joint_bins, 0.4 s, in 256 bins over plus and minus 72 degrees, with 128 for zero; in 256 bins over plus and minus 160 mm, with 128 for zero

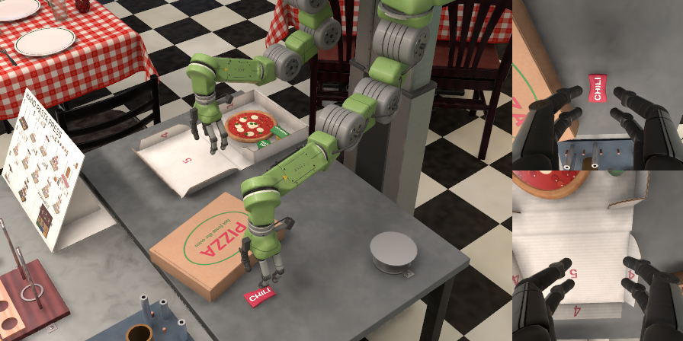R joints -4 -24 84 54 117 151 31, 471 -170 96, 0 0 -100, 0 100 0, 75, tips 18 -45 147, 18 45 147, -18 45 147, -18 -45 147. L joints 15 38 44 15 40 -117 -69, 649 349 85, 2 0 -100, 6 100 0, 45, tips 19 31 148, 18 -30 148, -18 -32 147, -18 28 148. Torso joints 676. Base. Camera 1223 1195 1241, -43 -64 -63, -81 58 -3

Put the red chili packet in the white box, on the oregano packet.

128 128 129 128 127 129 127 151 128 128 128 128 128 128 128 128 128 128 128 128 128 127 128 130 129 125 135 146 128 130 128 128 128 128 128 128 128 128 128 128 126 128 128 128
